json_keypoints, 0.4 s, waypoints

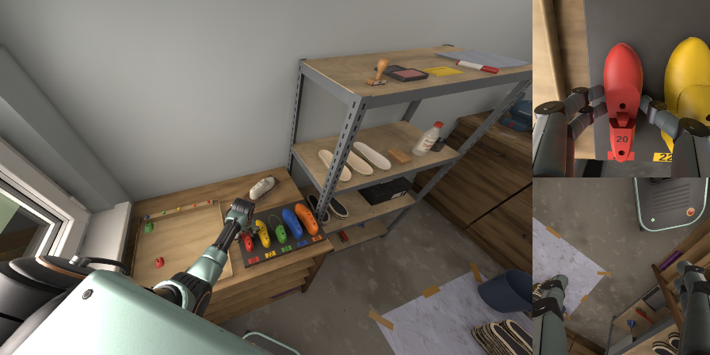R 182 -280 937, 1 -10 -100, 15 98 -10, 126, tips 0 -75 146, 12 74 147, -12 74 147. L 480 258 871, 3 4 -100, 62 -79 -1, 37, tips 0 29 145, 12 -27 147, -12 -23 147. Base. Camera 127 28 1680, 65 24 -72, 35 -94 0
{"right": {"points": [180.9, -268.5, 1056.3, 171.0, -352.2, 944.0, 192.8, -208.5, 929.8], "thumb": [0.0, -74.9, 145.6], "index": [11.5, 73.7, 146.7], "middle": [-11.5, 73.7, 146.7]}, "left": {"points": [475.9, 252.7, 990.4, 497.3, 235.5, 870.2, 462.0, 280.1, 871.0], "thumb": [0.0, 29.0, 145.3], "index": [11.5, -27.2, 146.7], "middle": [-11.5, -22.8, 146.6]}, "base": [0.0, 0.0, 0.000]}

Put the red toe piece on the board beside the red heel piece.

{"right": {"points": [180.8, -268.6, 1056.4, 171.1, -352.4, 944.0, 192.8, -208.6, 929.9], "index": [11.5, 73.6, 146.8], "middle": [-11.5, 73.6, 146.8]}, "left": {"points": [475.3, 253.3, 1005.4, 499.2, 232.8, 885.1, 458.8, 284.2, 886.1], "thumb": [0.0, 32.4, 145.3], "index": [11.5, -30.7, 146.7], "middle": [-11.5, -29.8, 146.6]}, "base": [0.1, -0.1, 0.000]}
